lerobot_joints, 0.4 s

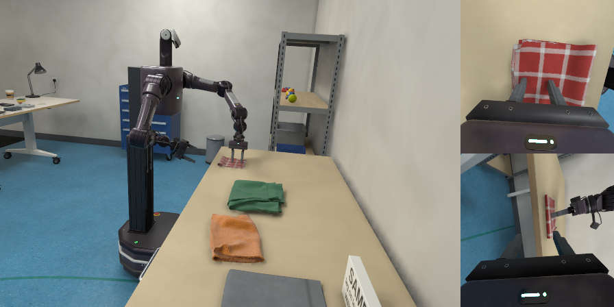R joints -3 40 -99 118 83 -13 -74, 266 -74 833, 90 19 -40, 41 -1 91, 65. L joints 84 7 -112 70 -56 6 65, 510 -41 816, 0 -20 -98, -100 1 -1, 44. Torso joints 747. Base. Camera 668 -1842 1417, -11 95 -29, 99 13 6
{"right_j1.pos": -3.3, "right_j2.pos": 40.0, "right_j3.pos": -99.4, "right_j4.pos": 118.0, "right_j5.pos": 83.1, "right_j6.pos": -13.2, "right_j7.pos": -74.3, "right_grip.pos": 59, "left_j1.pos": 84.1, "left_j2.pos": 6.6, "left_j3.pos": -112.2, "left_j4.pos": 70.3, "left_j5.pos": -55.7, "left_j6.pos": 6.4, "left_j7.pos": 65.5, "left_grip.pos": 40, "t1.pos": 746.7, "forward.pos": 0.0, "left.pos": 0.0, "turn_left.pos": 0.0}

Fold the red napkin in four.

{"right_j1.pos": -3.3, "right_j2.pos": 40.0, "right_j3.pos": -99.4, "right_j4.pos": 118.1, "right_j5.pos": 83.1, "right_j6.pos": -13.3, "right_j7.pos": -74.3, "right_grip.pos": 59, "left_j1.pos": 83.1, "left_j2.pos": 10.3, "left_j3.pos": -111.0, "left_j4.pos": 80.5, "left_j5.pos": -56.1, "left_j6.pos": 0.9, "left_j7.pos": 70.0, "left_grip.pos": 40, "t1.pos": 746.5, "forward.pos": -0.1, "left.pos": 0.0, "turn_left.pos": 0.0}
